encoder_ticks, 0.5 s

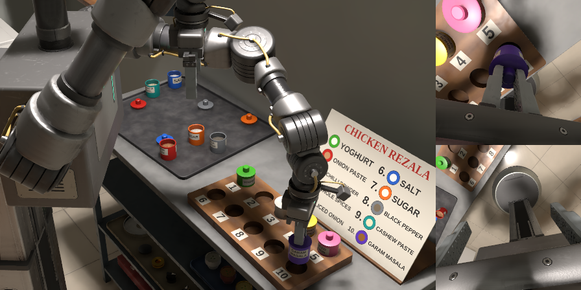R joints 146 1 -93 112 -60 50 -147, 316 24 498, 0 0 -100, 0 -100 0, 110. L joints 90 -10 -113 63 -69 11 147, 554 -26 124, 0 0 -100, -31 -95 0, 16. Torso joints 830. Base. Camera 418 -1132 1110, -4 83 -56, 100 4 0
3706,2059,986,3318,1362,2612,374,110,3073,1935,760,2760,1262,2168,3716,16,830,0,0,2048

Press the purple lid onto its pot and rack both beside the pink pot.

3706,2060,986,3318,1362,2612,374,110,3043,1928,747,2737,1278,2153,3706,0,830,0,0,2048
